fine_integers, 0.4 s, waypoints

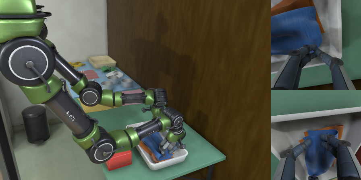R 620 -103 828, -21 17 -96, -98 -1 21, 23, tips 0 -21 145, 12 19 147, -12 19 146. L 658 97 847, 0 0 -100, 33 94 0, 0, tips 0 4 145, 12 -7 148, -12 -2 146. Base. Camera 125 -785 1523, 38 83 -40, 91 -40 3
62002,-10292,82780,21734,-21939,-4226,2270,0,-2067,14547,1151,1915,14668,-1152,1911,14607,65843,9689,84738,-5297,-30958,25,0,0,398,14522,1151,-680,14775,-1152,-156,14560,0,0,0

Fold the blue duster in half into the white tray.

61992,-10279,82715,21727,-21928,-4245,2436,0,-2186,14604,1151,1927,14663,-1152,1923,14602,66568,9922,83842,-5097,-30995,26,34,0,-1250,13623,1152,927,13999,-1152,793,14091,-1,-1,-3
